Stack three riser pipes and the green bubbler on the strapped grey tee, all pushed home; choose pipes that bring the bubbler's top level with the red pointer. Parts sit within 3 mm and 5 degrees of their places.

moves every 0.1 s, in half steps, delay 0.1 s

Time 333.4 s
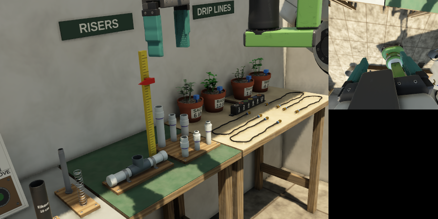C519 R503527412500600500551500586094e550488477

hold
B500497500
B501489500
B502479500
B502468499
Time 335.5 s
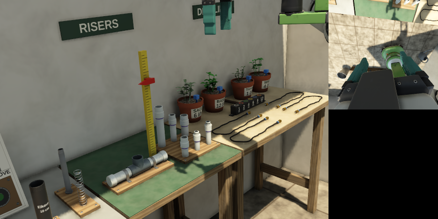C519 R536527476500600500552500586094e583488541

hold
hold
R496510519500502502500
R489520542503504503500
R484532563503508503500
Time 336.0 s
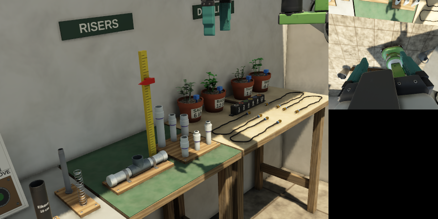C519 R535530480499600501553500585094e585490543

R479540577505510505500
R476546588506512507500
R475546594506512509500
R476548596506512509500
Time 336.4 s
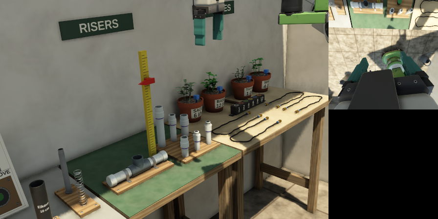C519 R530539498495600504560500580094e593498549

R476548596506514507500
R476548596508514506500
R476548596508512508500
R475548594506512509500
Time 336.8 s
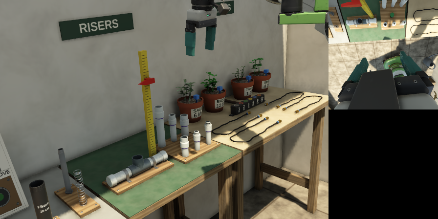C519 R525549518490599510567499574094e601505553

R475548594506512509500
R477542584506510507500
R482534572505508505500
R488526552503506503500
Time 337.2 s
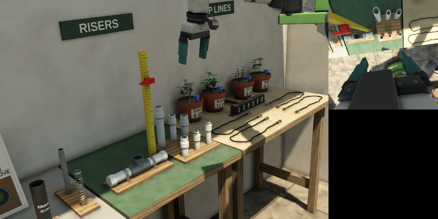C519 R520559536487598514573500569094e605511555

R492518535
R494508518
hold
hold
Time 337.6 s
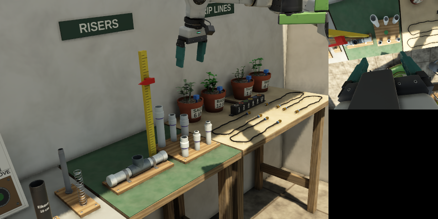C519 R519561541486598515573500568094e606513556

hold
R500500500
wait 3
R499514513502502501460
R496532528
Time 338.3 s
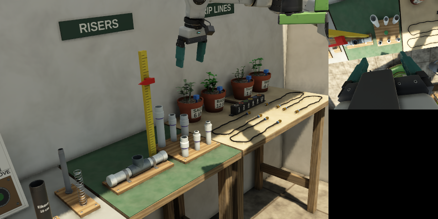C519 R518562542486598515574500568094e606514556

R492550545505502503500
R489560556508504506500
R489570564513508509500
R488572569515508513500
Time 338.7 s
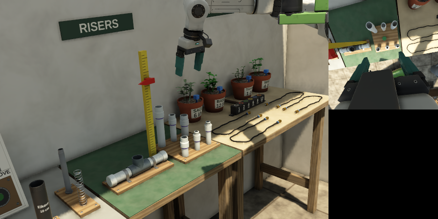C519 R516575554483596521576499565077e608520557

R486574569515508513500
R488576569515508513500
R488576569517510512500
R488574569517510512500
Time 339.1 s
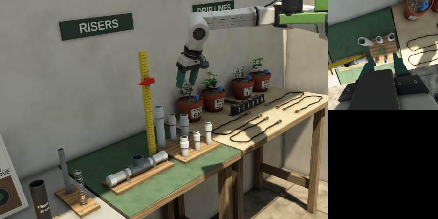C519 R514591568476591533580499560054e609529558

R485574567515508513500
R487576567515508513500
R489578566513508511500e497554495
R488576562510506508500e492556492
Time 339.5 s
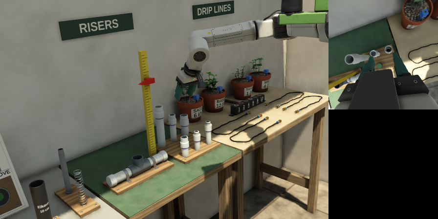C519 R511608583471585544584500555054e609539557

R490570554507504504500
R492562543
R495550530
R496534517500500502500
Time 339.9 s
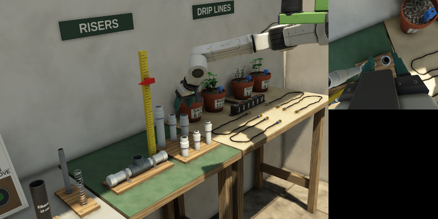C519 R509621592471583547585500553054e605548555

R497518507
hold
R500500500
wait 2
R502520500
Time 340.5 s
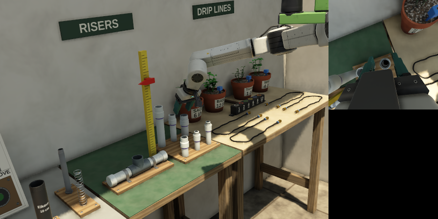C519 R509624593470583547585500553054e605549555

R502540500
R500556498
R500558500
R500546498
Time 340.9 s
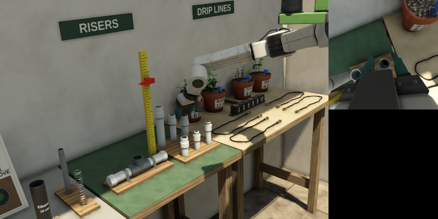C519 R509633593470583547585500553054e603555553

R502530500
R502514500
hold
hold
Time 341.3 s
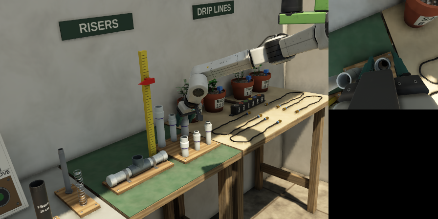C519 R509639593470583547585500553054e602557552

hold
hold
hold
R500498500
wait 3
R500500500500500500460
R500500500500500500460
R500498500500500500460
hold
hold
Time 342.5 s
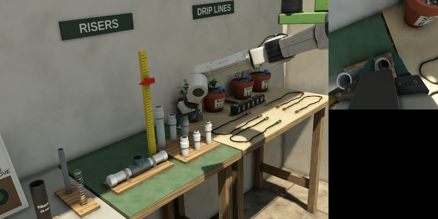C519 R509638593470583547585500553045e602557552

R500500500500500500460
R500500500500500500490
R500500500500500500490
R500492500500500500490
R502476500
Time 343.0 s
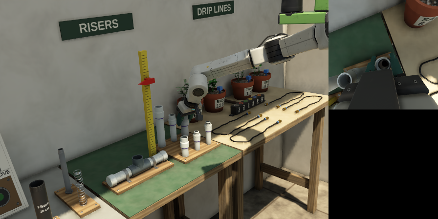C519 R509638593470583547585500553038e602556552

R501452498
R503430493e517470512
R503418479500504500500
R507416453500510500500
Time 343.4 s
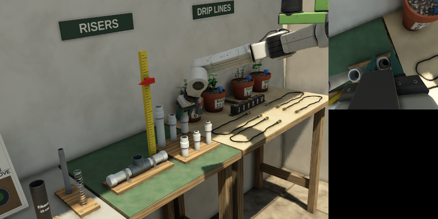C519 R510627592470583547585500553039e605550554

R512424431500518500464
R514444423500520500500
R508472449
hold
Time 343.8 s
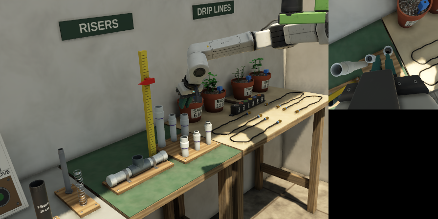C519 R512613578475583551590500543006e606543556

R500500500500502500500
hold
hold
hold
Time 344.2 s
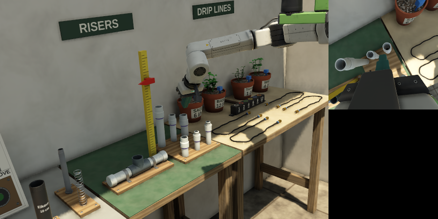C519 R512613578476583551591500542000e606543556

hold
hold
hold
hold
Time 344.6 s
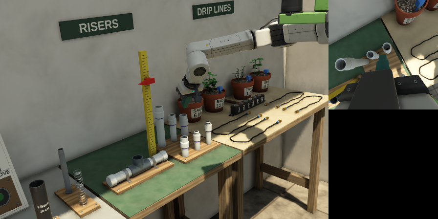C519 R512613578476583551591500542000e606543556

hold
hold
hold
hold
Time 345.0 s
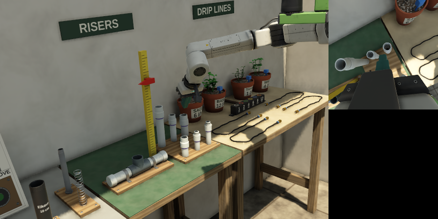C519 R512613578476583551591500542000e606543556

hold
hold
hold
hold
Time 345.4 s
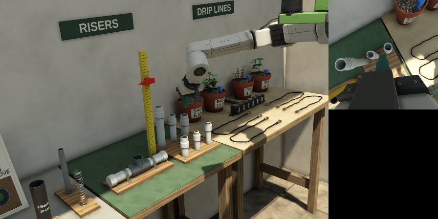C519 R512613578476583551591500542000e606543556

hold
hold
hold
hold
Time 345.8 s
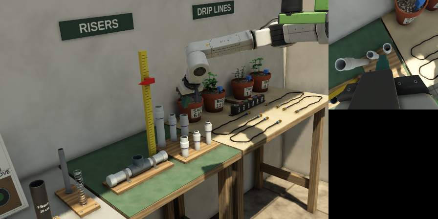C519 R512613578476583551591500542000e606543556

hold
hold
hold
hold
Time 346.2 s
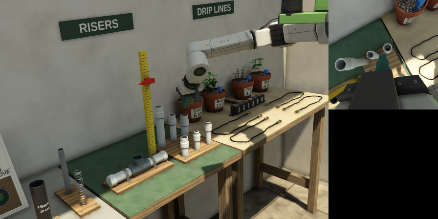C519 R512613578476583551591500542000e606543556

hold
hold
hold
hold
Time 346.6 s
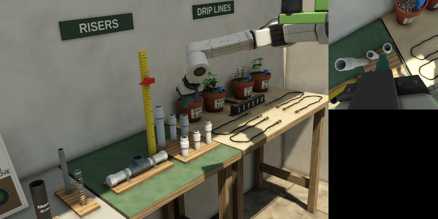C519 R512613578476583551591500542000e606543556

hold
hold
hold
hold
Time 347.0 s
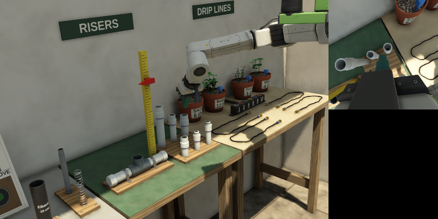C519 R512613578476583551591500542000e606543556

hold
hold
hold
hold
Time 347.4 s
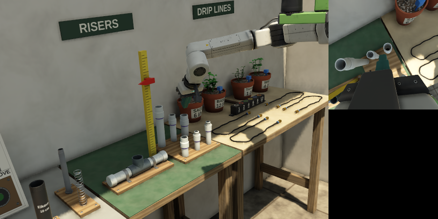C519 R512613578476583551591500542000e606543556

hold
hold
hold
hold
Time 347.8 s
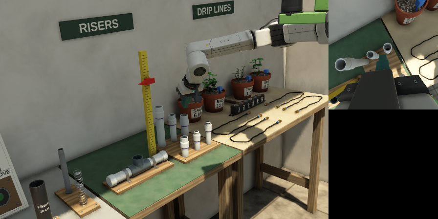C519 R512613578476583551591500542000e606543556

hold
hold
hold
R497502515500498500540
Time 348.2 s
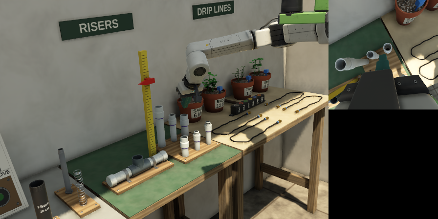C519 R512613578476583551591500542000e606543556

R495508530500494500540
R492518545500490500540
R492524553500486500540
R492528551500486500540
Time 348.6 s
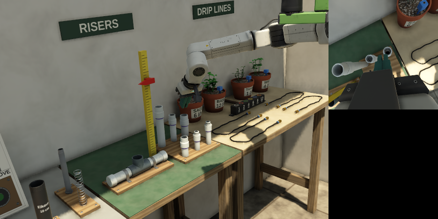C519 R511616585473583550588500547014e606544556

R494532543500488500536
R494530526500492500500
R497524513
R499514504
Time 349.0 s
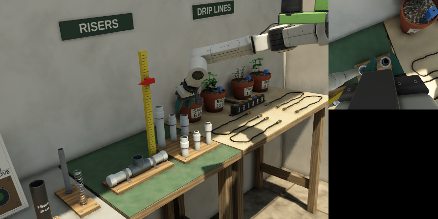C519 R509622593470583547584500554050e605548555

hold
hold
hold
R502522500
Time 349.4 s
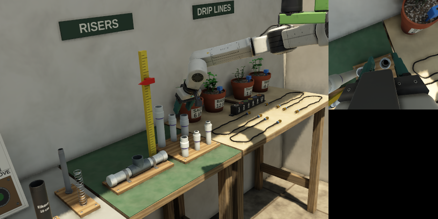C519 R509623593470583547584500554054e605548555

R502544501
R502560500
R500560500
R500550500
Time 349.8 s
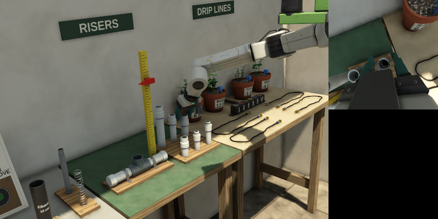C519 R509634593470583547584500554054e603554553

R500534500e496526491
R502514500
hold
R500498500
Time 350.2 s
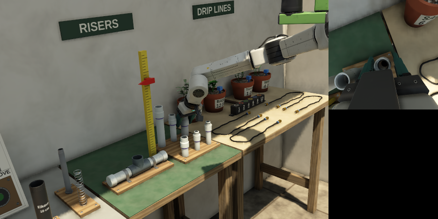C519 R510639593470583547584500554054e602558552

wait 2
R500498500500500500460
R500500500500500500460
R500500500500500500460
hold
R500498500500500500460
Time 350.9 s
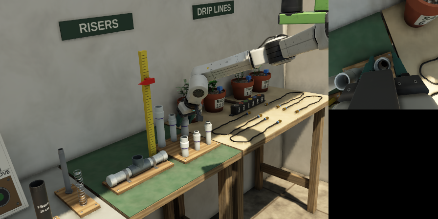C519 R509639593470583547584500554041e602558552

R502498500500500500490
R500498500500500500490
R500498500500500500490
R500490500
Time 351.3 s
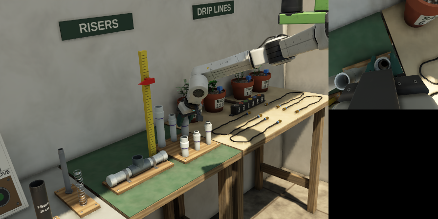C519 R509639593470583547584500554039e602558552

R500474500
R501452498
R503432493
R505418478500506500500
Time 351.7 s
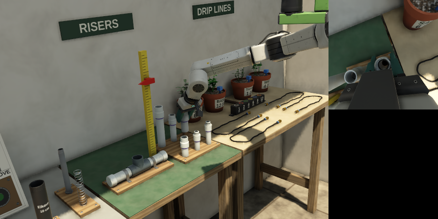C519 R510630593470583547584500554038e604552554

R507416453500512500500
R512424429500516500500
R516440412500520500500e497472505
R516456402500524498500e488484501
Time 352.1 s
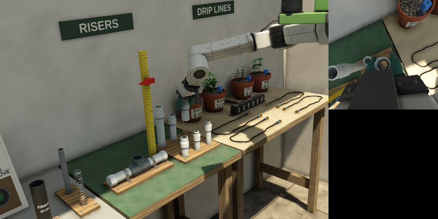C519 R512614579475583550590500544038e606543556

R514466396500526498500
R511472392500526500500
R503478390500526500500
R491482391500528500500
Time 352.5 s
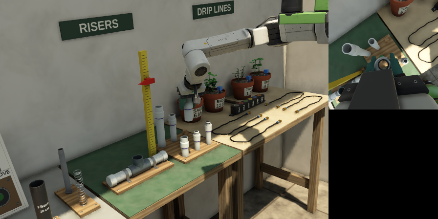C519 R514608557485583554596500527038e599541555

R477484393500528500500e413514471
R461488398500526500500e396500461
R445492406500524498500e386484451
R431494416500524498500e378472438
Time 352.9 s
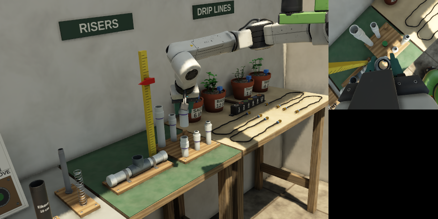C519 R506605536495583556600500508038e578541547

R422502422498526500500e384486427
R416508434500524502500e397504422
R410516443500518502500e408516417
R405526457500512500500e417524411
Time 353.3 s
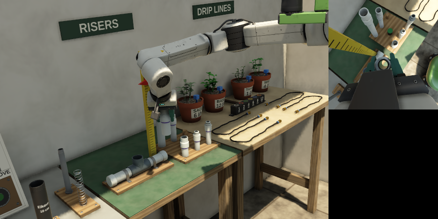C519 R489607522505583556600500491038e555540531

R401534474498508500500
R411542488
R429542496
R451536499
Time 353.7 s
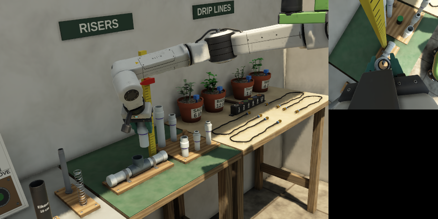C519 R470615517508583555599499486038e541545512

R471528501
R488518503
R497508503
R498502500
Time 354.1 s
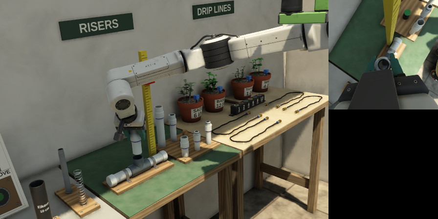C519 R467619518507583555599500487038e539547507

hold
hold
hold
R498502499
R497506495
